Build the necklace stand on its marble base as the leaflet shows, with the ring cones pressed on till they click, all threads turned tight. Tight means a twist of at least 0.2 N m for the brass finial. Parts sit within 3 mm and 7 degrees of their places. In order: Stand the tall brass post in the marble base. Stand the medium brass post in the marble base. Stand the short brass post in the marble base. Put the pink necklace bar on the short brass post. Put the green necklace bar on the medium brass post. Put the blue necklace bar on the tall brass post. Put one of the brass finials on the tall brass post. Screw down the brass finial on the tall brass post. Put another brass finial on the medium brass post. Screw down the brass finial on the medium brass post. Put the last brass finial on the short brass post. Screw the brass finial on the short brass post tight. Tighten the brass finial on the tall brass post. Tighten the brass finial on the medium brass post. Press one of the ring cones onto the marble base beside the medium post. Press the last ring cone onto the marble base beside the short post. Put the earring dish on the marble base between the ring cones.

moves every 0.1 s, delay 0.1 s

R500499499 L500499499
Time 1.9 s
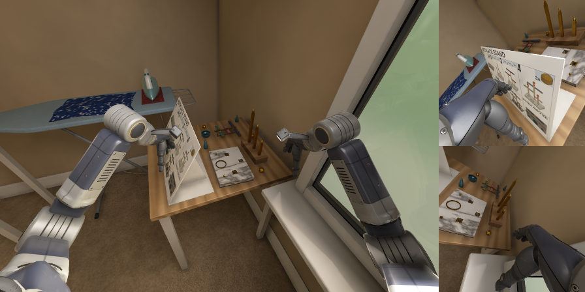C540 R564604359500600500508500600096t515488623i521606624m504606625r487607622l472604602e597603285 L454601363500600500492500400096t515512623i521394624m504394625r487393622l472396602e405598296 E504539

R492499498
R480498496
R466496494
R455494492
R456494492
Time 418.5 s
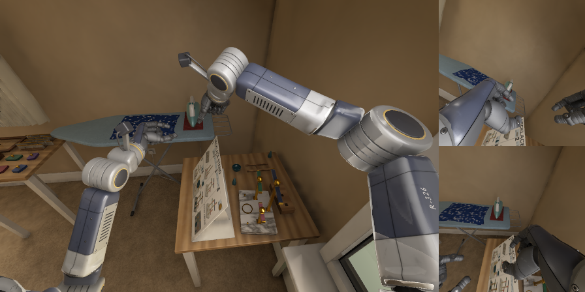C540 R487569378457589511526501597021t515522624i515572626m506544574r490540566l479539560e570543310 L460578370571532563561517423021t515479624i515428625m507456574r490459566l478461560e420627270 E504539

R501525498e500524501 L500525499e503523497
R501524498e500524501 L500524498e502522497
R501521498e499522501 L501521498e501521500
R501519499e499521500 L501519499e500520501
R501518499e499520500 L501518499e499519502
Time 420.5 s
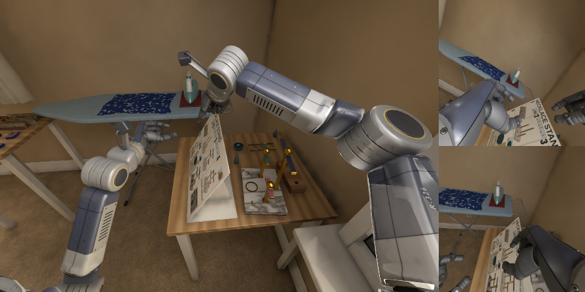C540 R487568377456589511526501597021t515522624i515572626m506544574r490540566l479539560e570543309 L460578369571532563561517423021t515479624i515428625m507456574r490459566l478461560e420627270 E504539

hold
hold
R511500502498501497500 L501500499
R522500505495502493500 L503499498
R533500508492502489500 L512497492501501500500
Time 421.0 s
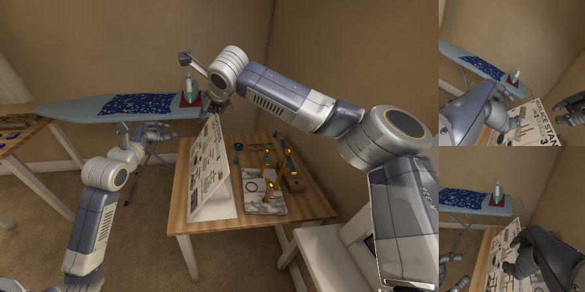C540 R487569377457590510526501597021t515522624i515572626m506544574r490540566l479539560e570543309 L460578370571532563561517423021t515479624i515428625m507456574r490459566l478461560e420627270 E504539

R541503510490502486500e494491499 L522495486501503499500
R545508510490501484500e495493499 L533493480501504499500
R546513508490500483500e495497500 L542492476502505499500
R547521506491499484500e501503501 L546491474502505498500
R546527504492497484500e505506501 L547491474502504498500
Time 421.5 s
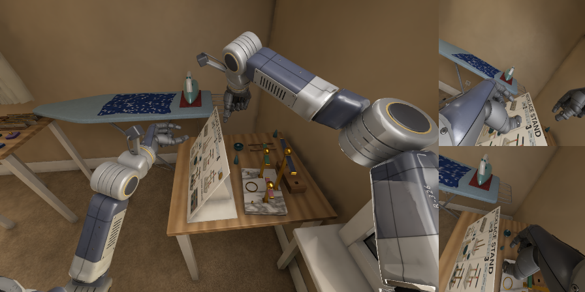C540 R508572382480598496530510595021t515522624i515572626m506544574r490540566l479539560e569540309 L471576363574530560558518420021t515479624i515428625m507456574r490459566l478461560e424629270 E504539

R546530502494496484500 L548492475502502499500
R544531498496496484500 L550493476503501499500
R543531495499495484500 L551494479504498498500e523497519
R540529493500495486500 L552496481504495498500e527494525
R529525493500497490500 L553496482504492499500e533490529
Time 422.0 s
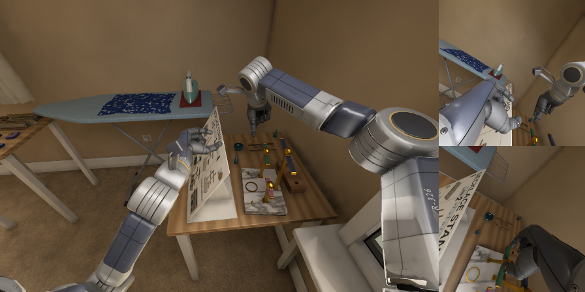C540 R536589383514598484527512595021t515522624i515572626m506544574r490540566l479539560e576544308 L499571349577525559556520419021t515479624i515428625m507456574r490459566l478461560e434629278 E504539

R517519494500498494500 L553497484505490499500e540486530
R508511496 L553498486505490499500e545484528
R503505498 L553501488505490499500e548482523
R501501499501500500500 L549510496503489499500e544484514
L543522506501489498500e537488506
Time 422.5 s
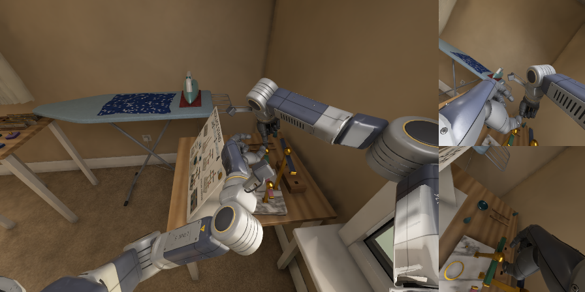C540 R546598381524596484525509596021t515522624i515572626m506544574r490540566l479539560e582546306 L528570342566518573569525432021t515479624i515428625m507456574r490459566l478461560e456621292 E504539

L528533518499490496500e522494500
L514540527497492496500
L505543531495494496500
L502543531494494495500
L502541531495494495500
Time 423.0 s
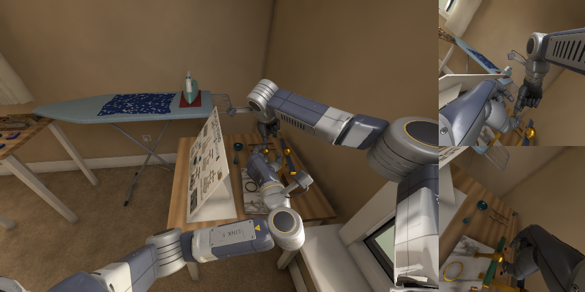C540 R546598381524596485525509596021t515522624i515572626m506544574r490540566l479539560e583546306 L541588353553517583581519445021t515479624i515428625m507456574r490459566l478461560e467619292 E504539

L502538529496495496500
L503528524497497497500
L504516518498498498500
L503507509
L501502503499500500500
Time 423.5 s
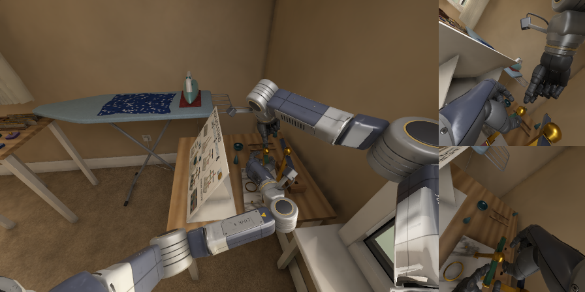C540 R546598381524596485525509596021t515522624i515572626m506544574r490540566l479539560e583546306 L543605367547518586586510451021t515479624i515428625m507456574r490459566l478461560e470618292 E504539

hold
L499499500
hold
hold
hold
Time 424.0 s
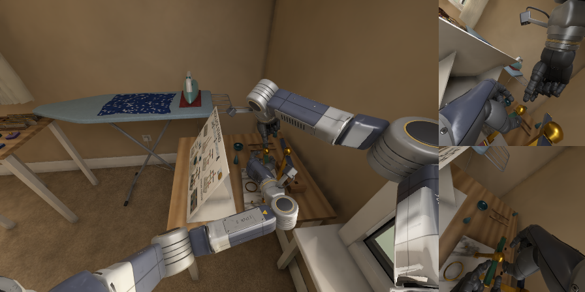C540 R546598381524596485525509596021t515522624i515572626m506544574r490540566l479539560e583546306 L543607369547519586587509451021t515479624i515428625m507456574r490459566l478461560e471617293 E504539

hold
hold
R498499499
L498500499
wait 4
Le503505492
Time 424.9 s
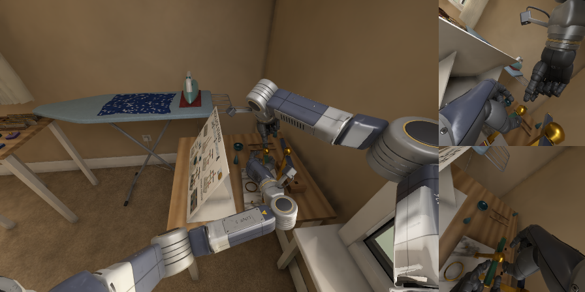C540 R546598381524596485525509596021t515522624i515572626m506544574r490540566l479539560e582546306 L543607369547519586587509451021t515479624i515428625m507456574r490459566l478461560e471617293 E504539

Le507509485
Le508510483
L499499499e508508483
Le508507483
R499500499 L499499499e509506484
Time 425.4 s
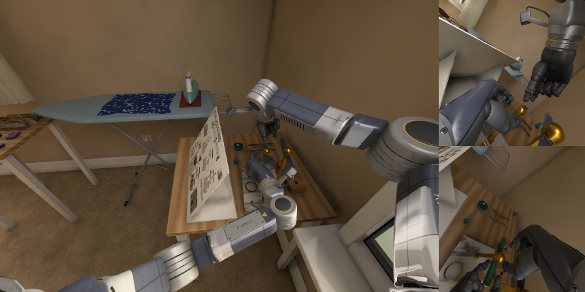C540 R546598381524596485525509596021t515522624i515572626m506544574r490540566l479539560e582547306 L543607369547520586587509451021t515479624i515428625m507456574r490459566l478461560e474622285 E504539

Le509505484
Le507504487
hold
hold
hold
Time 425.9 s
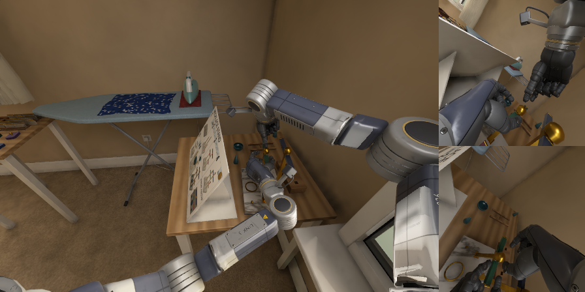C540 R546598381524596485525509596021t515522624i515572626m506544574r490540566l479539560e582547306 L543607369547520586587509451021t515479624i515428625m507456574r490459566l478461560e477624278 E504539

R500508497499501498500 L503501509501501499500
R502517495499501496500i500498500 L508503518t500499500
R503521495499501497500t500501500i500499500e500506501 L510504520t500494499i500505499r500500499l501499499
R504519495 L510503517500501500500t500499500i499500500r500501500l501500500
R503510496 L506501509i499500500
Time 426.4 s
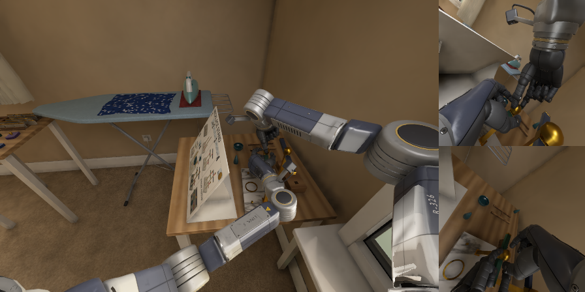C540 R547605379528595483527509596020t515522624i515571626m506544574r490540566l479539560e582549307 L547608376548518586586509450017t515476624i515431625m507456574r490459566l479461559e480621282 E504539

Rt500504500i500495500
Rt500504500i500494500 Lm499500501
Rt500504500i500494500 L498499499
R499500499t500504500i500493500
Rt500504500i501493499
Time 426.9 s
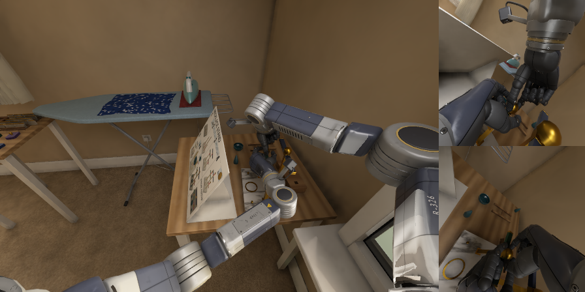C540 R548607379527595483527509596013t515526624i515565626m506544574r490540566l479539560e583549306 L548608378549518585586509449019t515477624i515430625m506456574r490460566l479461560e481619283 E504539

Rt500507498i501491497m500500499
Rt502522493i503479492m500500497r500501498l500500498
Rt504534485i506468484r500500497l501500497
Rt504536484i507466482m500500497r500500497
Rt504536484i507465482m500500497r500500497l501501497
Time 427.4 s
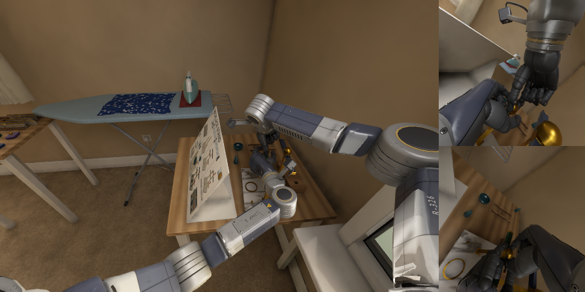C540 R548607379527595483527509596009t515529624i515562625m506544572r490540564l479539557e583550306 L548608378549519585586509449019t515477624i515430625m506456574r490460566l479461560e481619283 E504539

Rm500500497r500500497
Rm500500497r500500497l500500498
Rm500500497r500500497l500500498
hold
R499499500m500500497r500501497l500501498
hold
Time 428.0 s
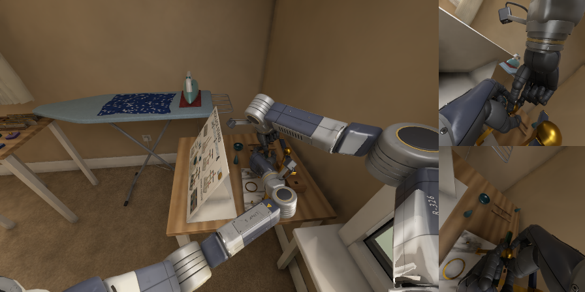C540 R548607379527595483527509596009t515529624i516562625m506544567r490540559l479540553e583550306 L548608378549519585586509449019t515477624i515430625m506456574r490460566l479461560e481619283 E504539

Rm500500497l500501498
Lt500496500i500504500
Rm500501498r500501499l500501499 Lt500495500
Lt500495500i500505500
Lt500496500i500505500
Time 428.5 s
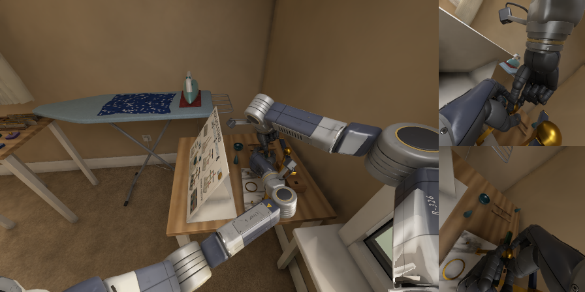C540 R548607379527595483527509596009t515529624i516562625m506545563r490541556l478541551e583550307 L548608378549519585586509449014t515473624i515432625m506456574r490460566l479461560e481619283 E504539

Rr499502499 Lt500496500i501500500
Lt500496500i500499500
Lt500500499i500503500
Lt501488496i502518495m500500498r500499498l500499499
Lt503474490i505531488m500500497r500500497l500500498
L500499499t504470487i506533485m500500497r500500497l501500497
R499499500500501500500 Lt504468486i507533485m500500497r500500497l501500497
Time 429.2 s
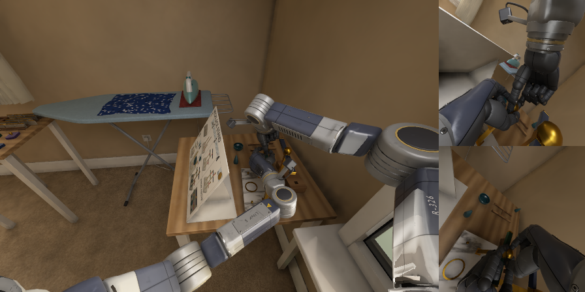C540 R548607379527595483527509596010t515529624i516562625m506545562r489543556l478542551e583550307 L548608378548519585586509449008t515469624i515436625m506456573r490460564l479461558e481619283 E504539

R499499500500506499500 L499499499500505500500i507533484m500500497r500500497
R499498500501512499500 L498499499500510500500t504467484i507535482m500500497r500500497l500500498
R499498500501515500500 L497499499500512500500m500500497r500500497l500500498
R500499500500516500500 L497499499500512500500m500500497l500500498
R501498500500516500500 L497499500500511499500t504468485m500500497r500499497l500499498
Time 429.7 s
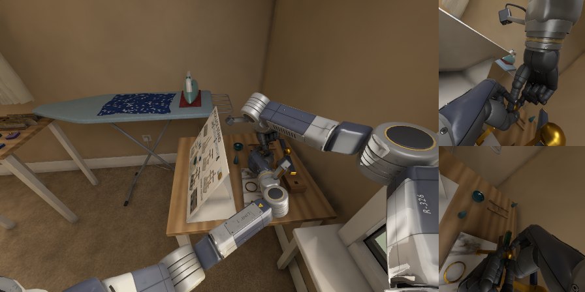C540 R548607379525595480541509591010t513528624i516561625m506545562r489543556l478542551e579550308 L548609378558519579579509440006t516467623i515436625m506456568r490460560l479461554e477622282 E504539

R501498500500516500500t509537484 L497498500500511499500
R501498499500516500500 L497498499501512500500i507534483m500500497l500499498
R500498499500516499500e480501505 L496498499501512500500t503467485r499499499l500499499
R500498499500516499500t511537483i506468483 L496498500500511500500
R500498499500516500500 L497498500500511500500
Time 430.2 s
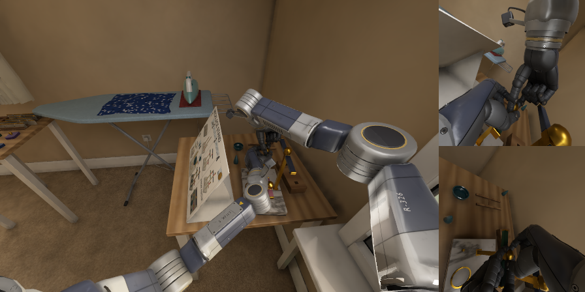C540 R548607379518595473565509575010t511527624i516560625m506545562r489543556l478542551e571552311 L548609378574519565565509424006t516468623i515437625m506456563r490459557l478459552e469626280 E504539

R501498499500516500500 L497498500500512500500m500499499r500498499l500499499
R500498498500514500500 L497498500501511500500
R500498498500509500500t513538483i506469484 L497498499501507500500
hold
hold
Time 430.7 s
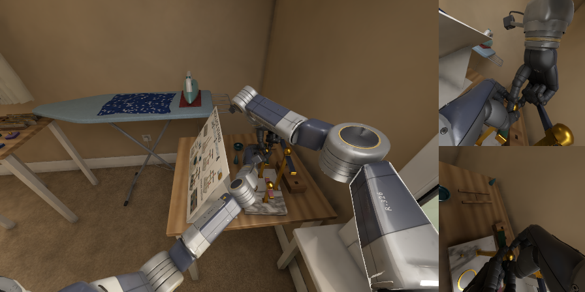C540 R548607379511595470582509557010t510527624i516560625m506545562r489543556l478542551e564553312 L548609378584519550549509414007t516468624i515437625m506455562r490457556l478458551e463628280 E504539

hold
Rt515539483i506470485
hold
R500497498
hold
